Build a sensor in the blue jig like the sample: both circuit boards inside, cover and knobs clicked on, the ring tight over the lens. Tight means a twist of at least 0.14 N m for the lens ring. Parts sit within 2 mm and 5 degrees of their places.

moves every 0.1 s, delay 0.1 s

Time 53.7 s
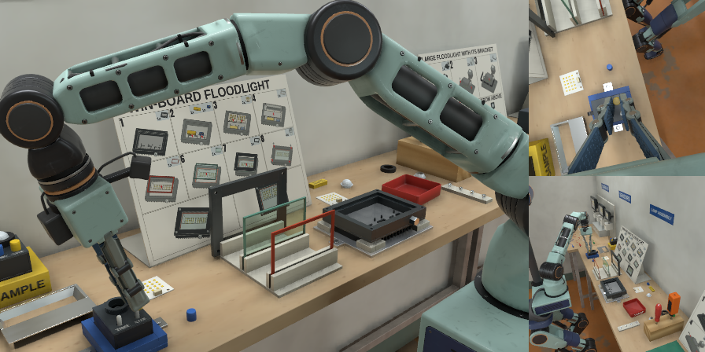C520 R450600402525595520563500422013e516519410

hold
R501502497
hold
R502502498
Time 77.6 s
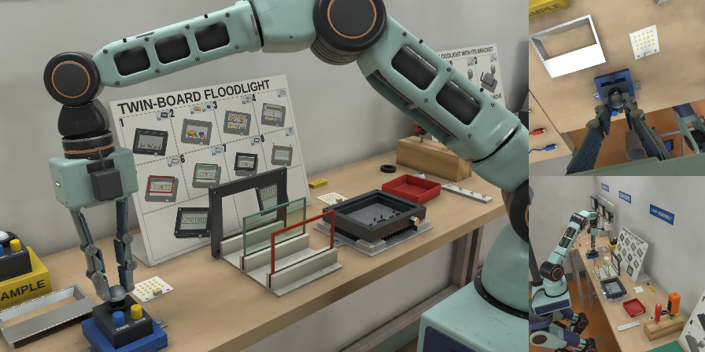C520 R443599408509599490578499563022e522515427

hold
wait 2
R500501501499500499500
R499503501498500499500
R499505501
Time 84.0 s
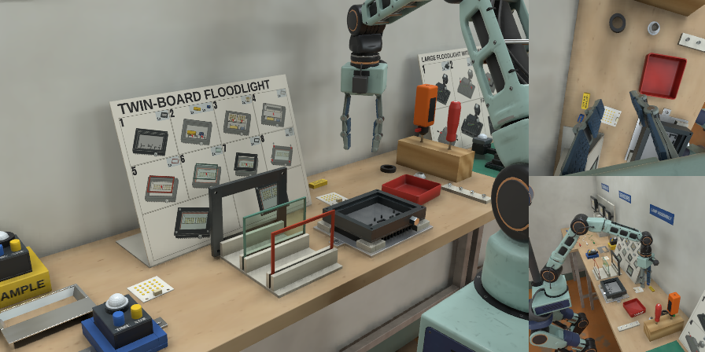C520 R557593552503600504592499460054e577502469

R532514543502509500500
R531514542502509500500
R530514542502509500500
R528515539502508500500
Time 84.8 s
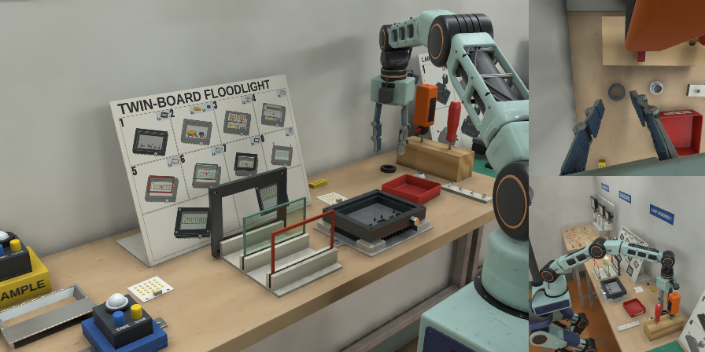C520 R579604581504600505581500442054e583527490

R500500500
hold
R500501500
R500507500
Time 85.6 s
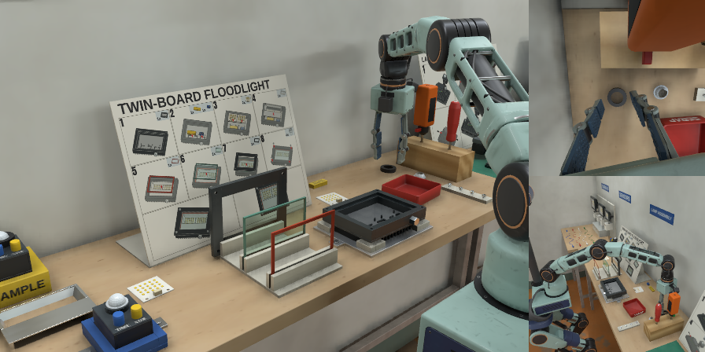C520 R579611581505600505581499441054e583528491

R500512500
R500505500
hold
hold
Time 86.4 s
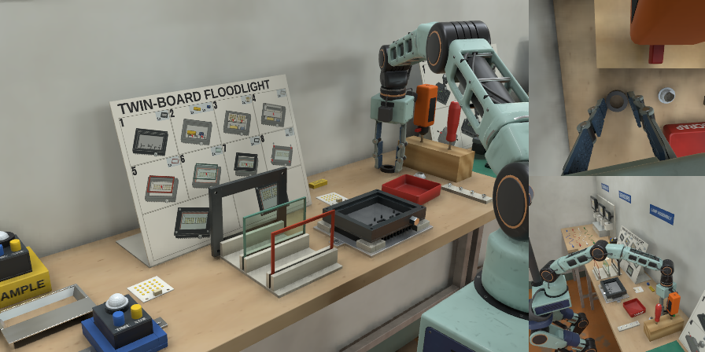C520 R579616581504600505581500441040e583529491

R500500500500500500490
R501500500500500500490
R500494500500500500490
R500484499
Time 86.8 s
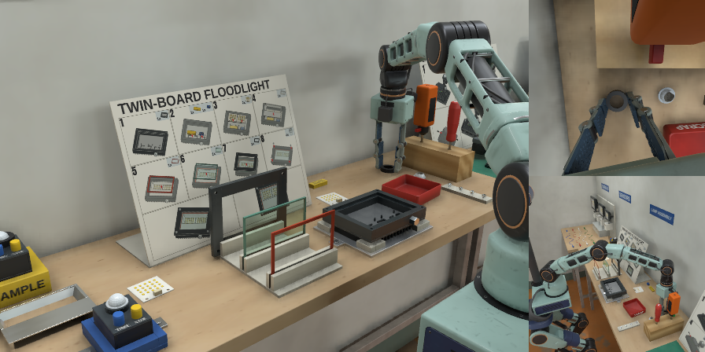C520 R579615581504600505581500441039e583529491

R494475491500495499500
R484473477499484499500e500468481
R476474466498476499500
R473477461498472499500
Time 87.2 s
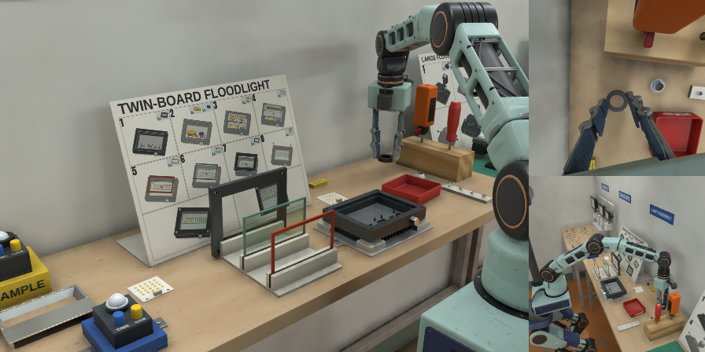C520 R575605575504600506589499455039e583521486

R470480458497470499500
R470481457497470499500
R471481458497470499500
R470480458497470499500
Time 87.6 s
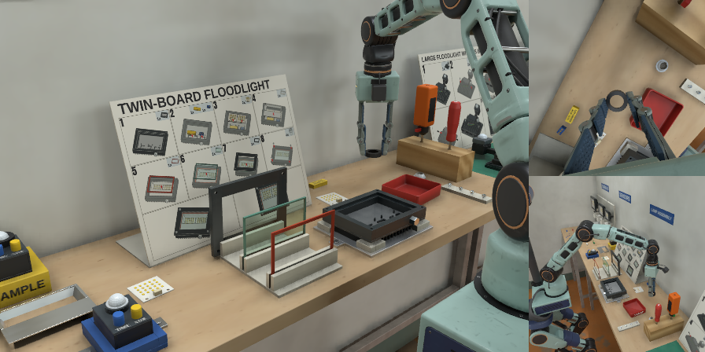C520 R562596556503600505600497499039e581505473

R470480458497471499500
R470481458497470498500
R471480458497470498500
R471480458497470499500
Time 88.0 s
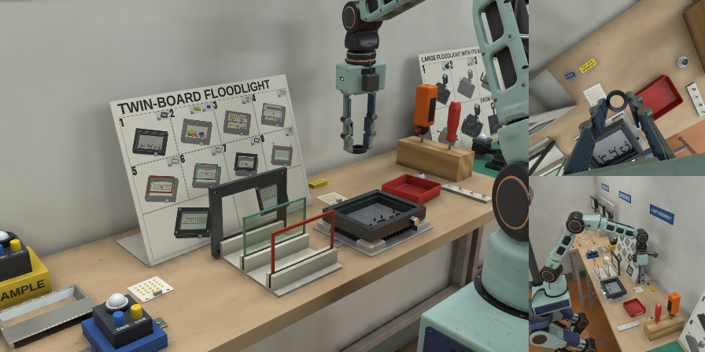C520 R549588538504600504590495544039e580495459

R470480457497470499500
R471481459497471499500
R470482458497470499500
R470485457497469499500
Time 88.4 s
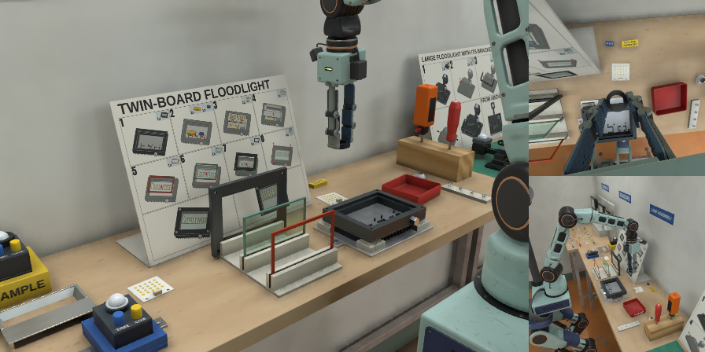C520 R534578517504600502556496583039e580488445

R469488456497469499500
R468491457497470500500
R467493456497468500500
R468495455497468500500
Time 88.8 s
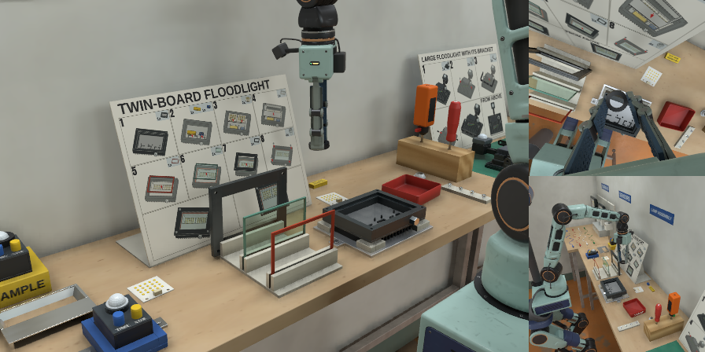C520 R521574500504600501517499599039e579485439

R468495456497469500500
R468495456497469501500
R467495455497468501500e495500499
R468497456497469500500
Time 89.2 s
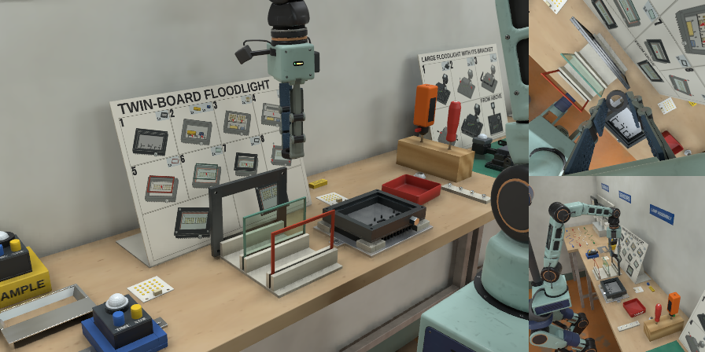C520 R507572480505600499468502595039e577484435

R467500457497469501500
R466504458497469501500
R465507458497469501500
R465511460497470502500
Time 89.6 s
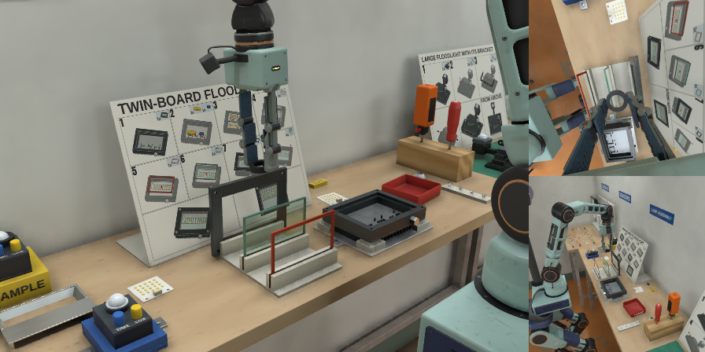C520 R490573459505600497424506564039e570487438

R465513461498470502500
R464514461498470502500
R464516461498471502500
R465516462497471502500
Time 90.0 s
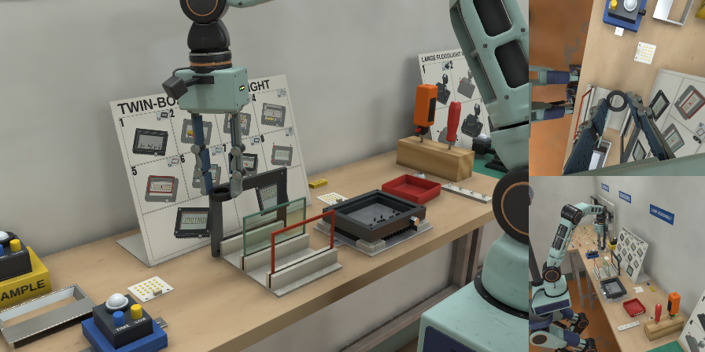C520 R474579442505600496403506523039e557493443

R465516461497471502500
R465516462498471502500
R464516461498471503500
R464515462497471503500
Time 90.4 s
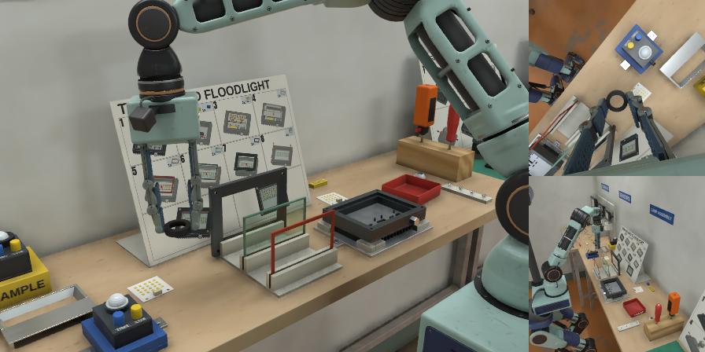C520 R458586425505600495403504478039e540504444

R465515463497471502500
R466516464498472502500
R474517471499479502500
R485518483499488502500
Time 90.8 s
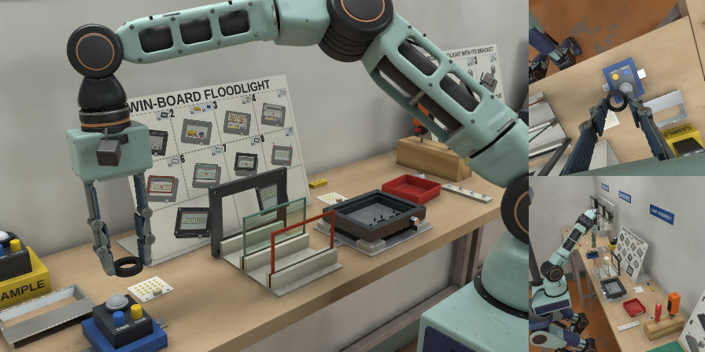C520 R444593409506600494419501441039e524517439

R494514495499495502500
R499506500
hold
R500499500
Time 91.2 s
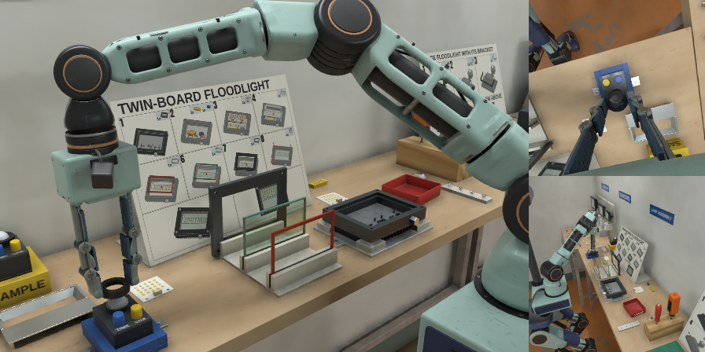C520 R442597408505600493422499437039e522518439

hold
R500502500
R501504499501500500500
R501507499
R501508499501500501500
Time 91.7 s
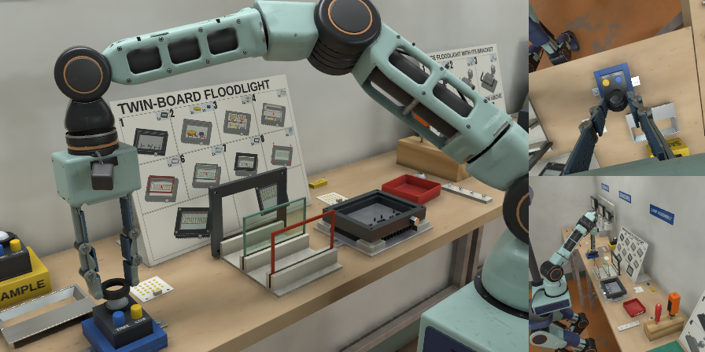C520 R442598408505600494422500437039e522518439

R500509500
R500507500500500500500e498505504
R500506500
R500505501
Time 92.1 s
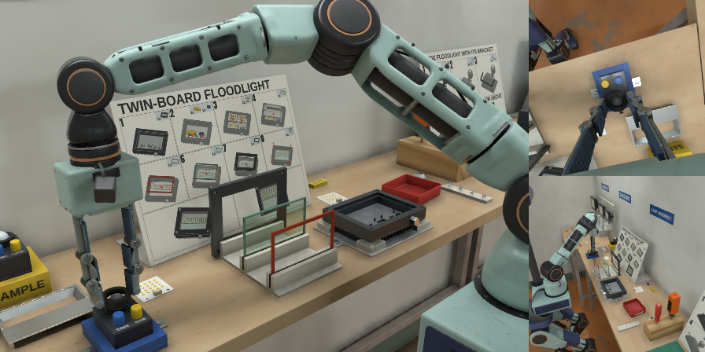C520 R443601408504600494422500437039e522519439

R500504500
R500504500
hold
hold
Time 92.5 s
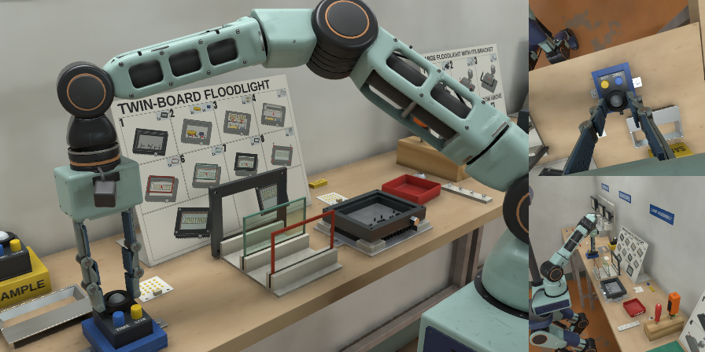C520 R443602408505600495422500437039e521520440

R500502500
R500501500500500500510
R501500500500500500509
hold
hold
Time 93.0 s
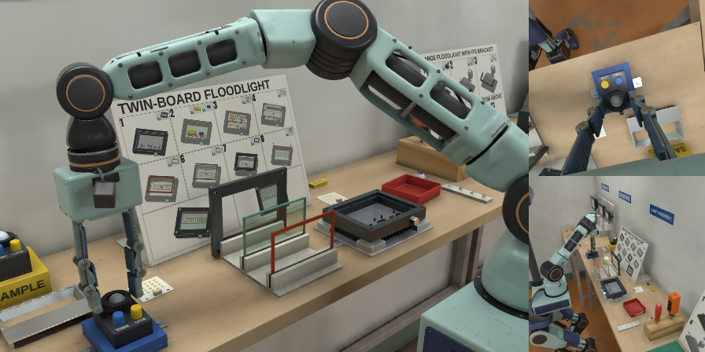C520 R443602408505600495422500437048e522520440

hold
R499496500
R500493500
R500492499503500503500
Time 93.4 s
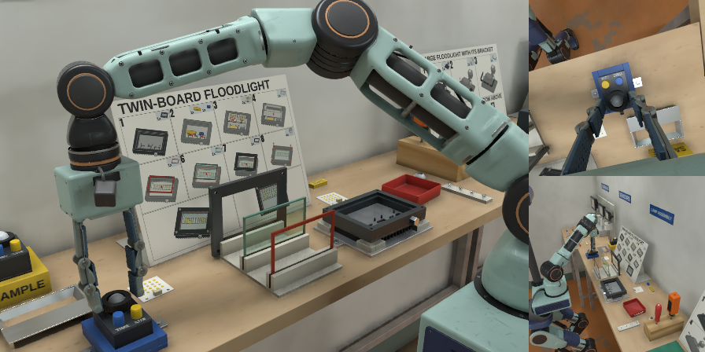C520 R443602408505600495422500437048e522520440

R500493499506500505500
R501496499
hold
hold
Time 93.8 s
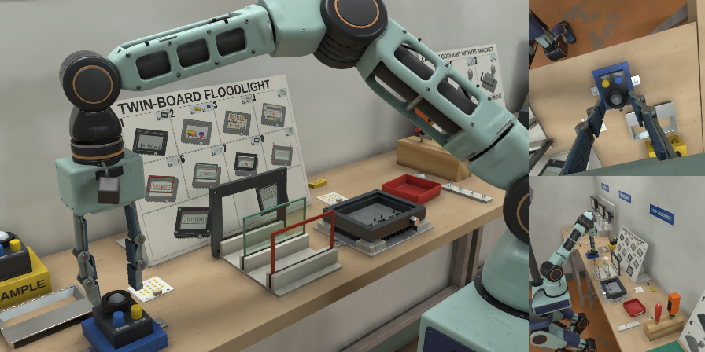C520 R443599407500600500422500437048e524516438

R500500500500500500477
R500500500
hold
R500501500
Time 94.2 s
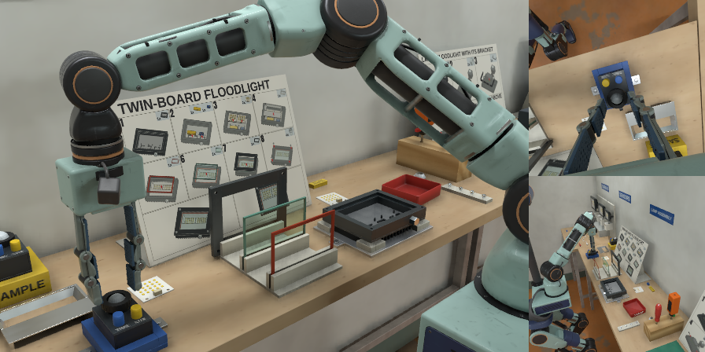C520 R443599408500600500422500437034e524516438

hold
hold
R500500500500496500500
R500500500500478500500
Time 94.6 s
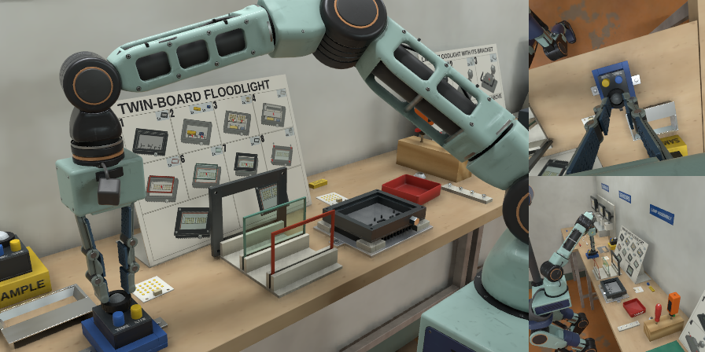C520 R443599408500600500422500437025e524516438

R500500500500459500500
R500500500500450500500
R500500500500448500500
R500500500500448500500
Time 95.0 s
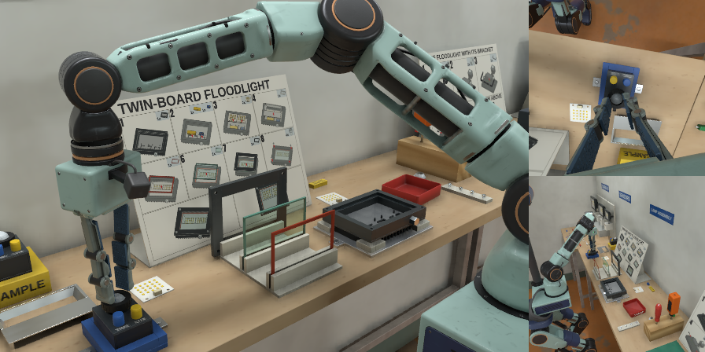C520 R443599408500600500474500404025e523519442

R500500500500452500500
R500504500500471500500
R500507500500491500500
R500509500e498506504
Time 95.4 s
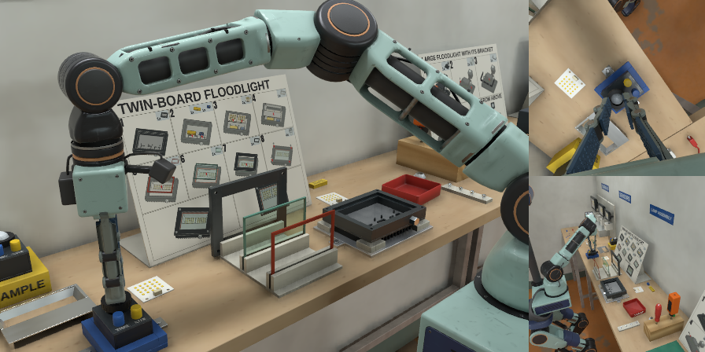C520 R443600408500600500528500404025e522522444

R500509500500504500500
R500510500500523500500
R500510500500544500500
R500510500500554499500
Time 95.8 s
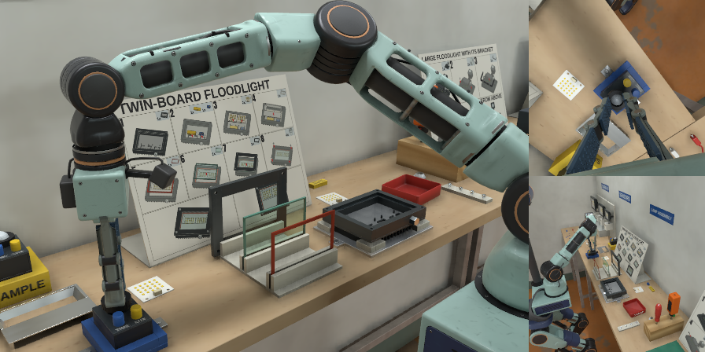C520 R443601408499600500515500401026e522522444

R500510500500556499500
R500510500500556499500
R500509500500556500500
R500509500500555500500e501495492
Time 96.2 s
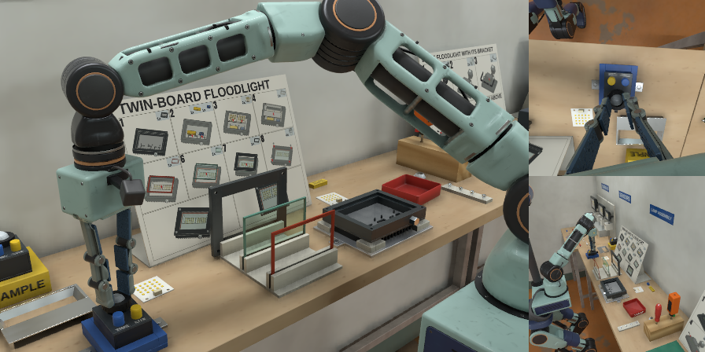C520 R443601407500600500430500429026e524516438

R500509500500555500500
R500509501500555499500
R500509501500556499500
R500509501500556500500
